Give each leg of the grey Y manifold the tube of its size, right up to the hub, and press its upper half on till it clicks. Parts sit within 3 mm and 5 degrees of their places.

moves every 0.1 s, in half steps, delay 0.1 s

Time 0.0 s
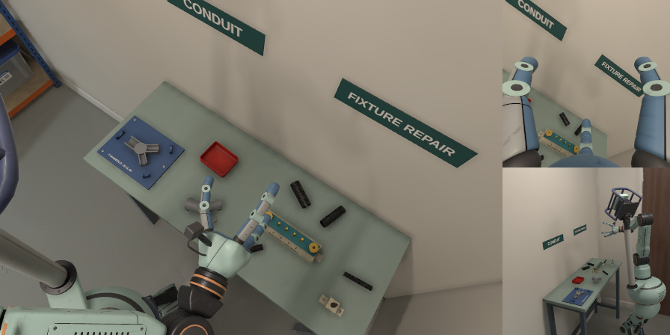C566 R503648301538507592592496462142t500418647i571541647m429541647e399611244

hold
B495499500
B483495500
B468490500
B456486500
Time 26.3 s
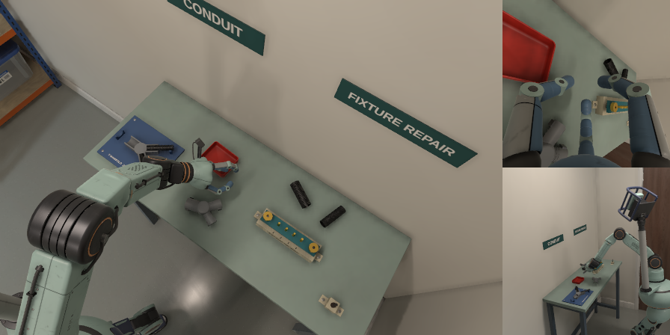C566 R495745354577559526555459427041t500471647i524514646m475514647e431642285

R593500449500488498500
R593498451502488498500
R593500449502488500500
R595500449500488500500
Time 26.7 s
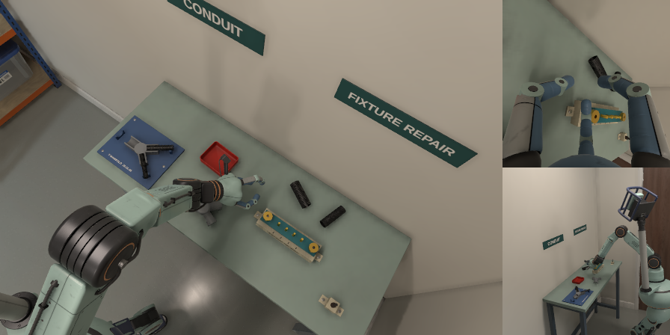C566 R516745343574558533562459433041t500471647i524514646m475514647e442640277

R595500449500488500500
R593500451502488500500
R591500451502488498500
R595500451500488498500
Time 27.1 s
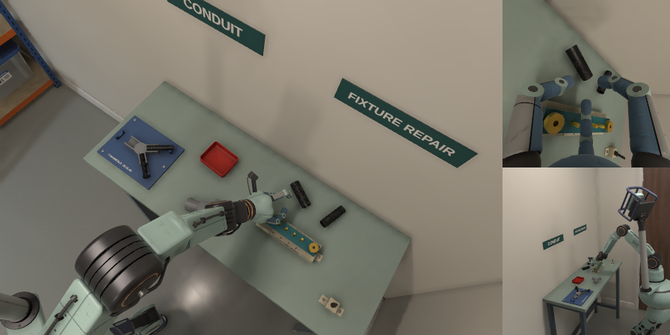C566 R539745330571558540568459439041t500471647i524514646m475514647e456642266

R593498453500488500500
R587498455502488500500
R576500458502490498500
R560500467500492498500
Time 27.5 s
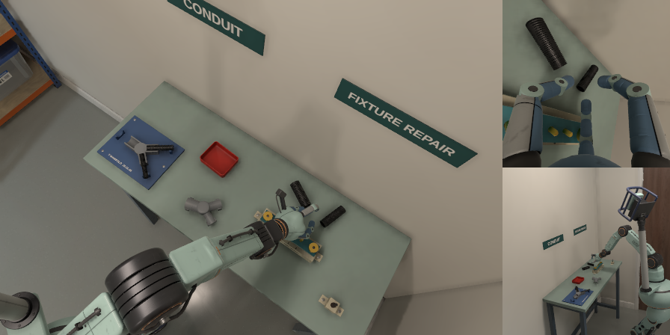C566 R556745321568558546572460444041t500471647i524514646m475514647e464645261

R541500476500494500500
R521500489500496500500
R506500498
hold
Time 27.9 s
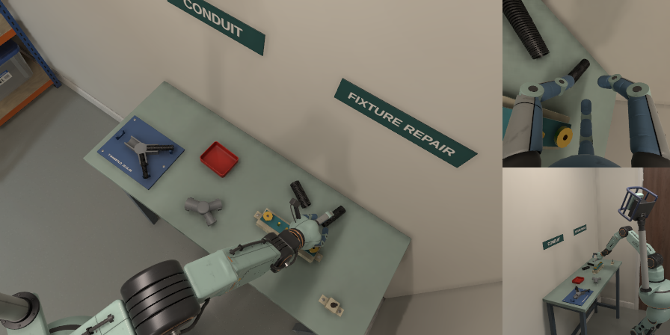C566 R564745317566558548574459447041t500471647i524514646m475514647e469648257

hold
hold
hold
R500500502
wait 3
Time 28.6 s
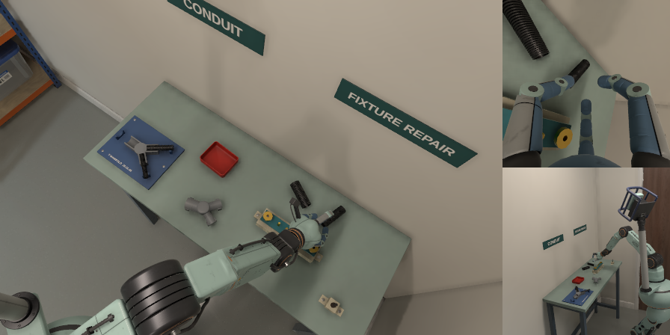C566 R564745318566558548574459447041t500471647i524514646m475514647e469648257

R514512509
R529526520
R548542533
R558552539
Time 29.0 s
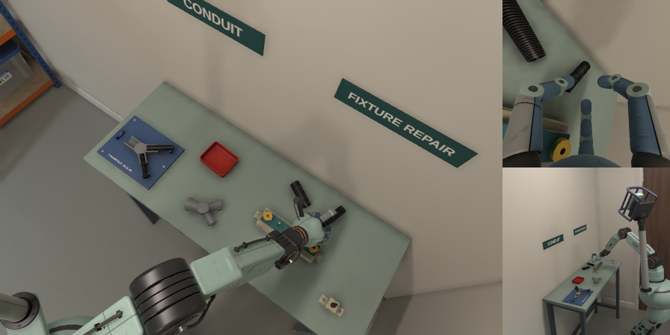C566 R568748320566558548574459447041t500471647i524514646m475514647e471652258

R556556537
R546552531
R533542522502498498500
R521532515
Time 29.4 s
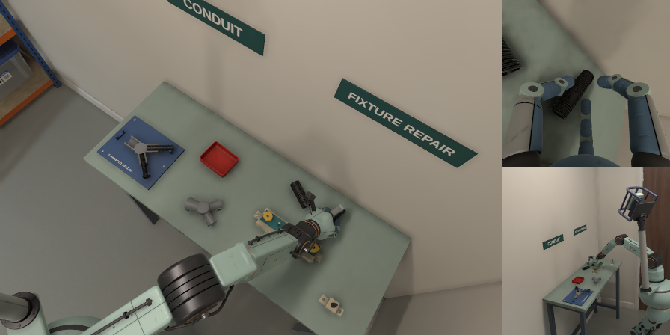C566 R580761328566558548574459447041t500471647i524514646m475514647e479672263

R510518507
hold
hold
hold
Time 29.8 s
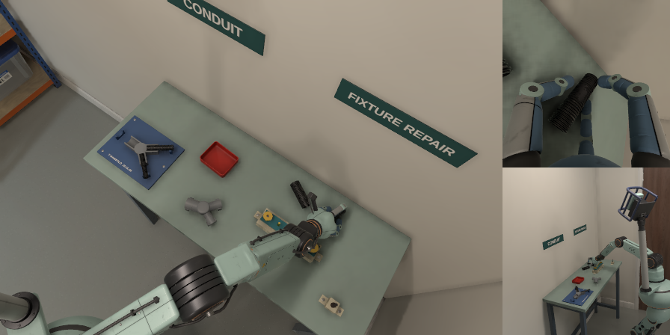C566 R581763329566557549574459447041t500471647i524514646m475514647e480676264

hold
Rt500505500i496498501m505497500
hold
Rt500505500i496498500m505497500
Rt500502499m502499499
Rt500505498i494497497m506497497
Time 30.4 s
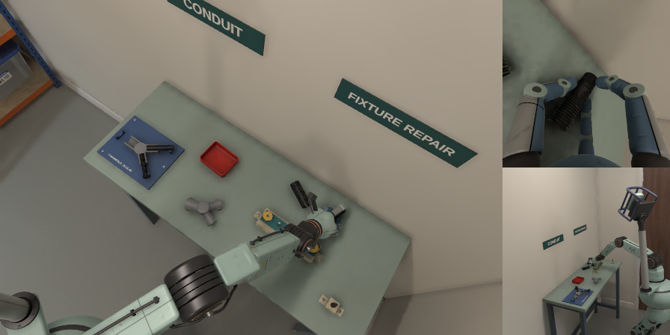C566 R581763329566557549574459447032t500476647i521512647m479512647e480675264

Rt500507497i491495496m509495496
R500490500
R500470500500498500500m506494497
R490450505500494500500i499499500m505493498
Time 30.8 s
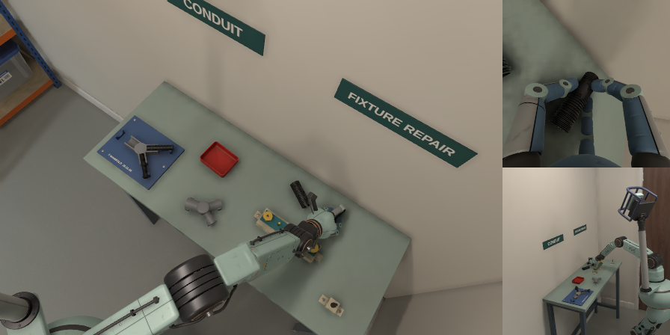C566 R581762329566557549574459447024t500478646i514508644m482513646e480675264

R469438512500486500500
R445444523500478500500m505492497
R422460534500472502500
R408478541500468502500
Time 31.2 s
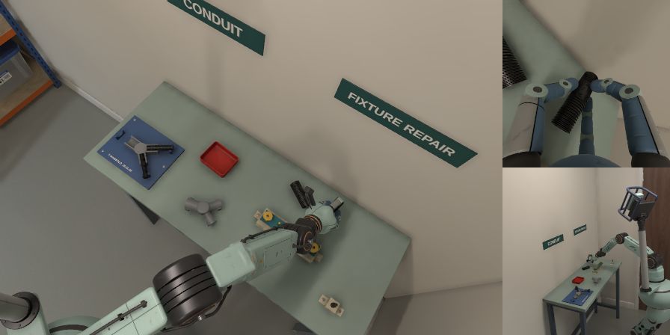C566 R575750332561557555579458455024t500478646i514508644m482512646e476664262

R403486545500466500500
R403488545500464500500i499500499m504492497
R401490545500464502500
R399494547500464502500
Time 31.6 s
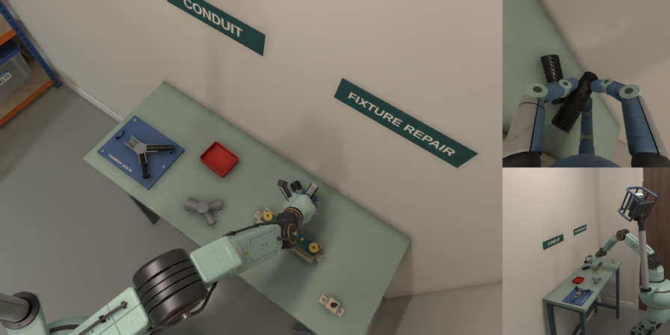C566 R554746342546557568588458475024t500478646i514508644m482512646e470655263

R401496547500464500500
R403496545500466500500
R403496545500466500500
R403498545500464502500
